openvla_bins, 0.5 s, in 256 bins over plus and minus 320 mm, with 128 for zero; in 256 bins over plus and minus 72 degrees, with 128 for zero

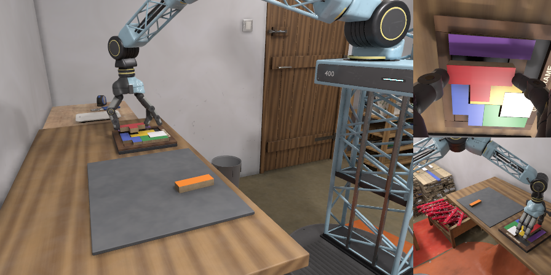R -287 -58 1133, 3 95 31, 92 -15 37, 89, tips 0 -59 176, 30 106 172, 0 54 178, -30 98 175. Camera 357, -2 -95 -31

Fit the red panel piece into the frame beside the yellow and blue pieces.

127 128 129 128 130 129 125 128 128 128 128 128 128 128 128 128 128 128 128
